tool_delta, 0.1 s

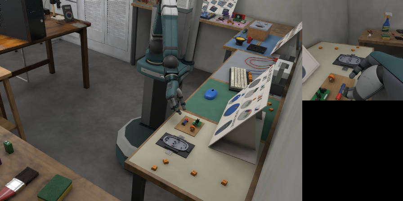R 194 652 964, 54 76 -37, -55 -1 -83, 15, tips 15 26 124, 15 67 125, 6 44 74. Base. Camera 720, 5 54 84, 100 -8 0

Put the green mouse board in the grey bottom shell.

R517483519503504499501t500500500i500500500m500500499
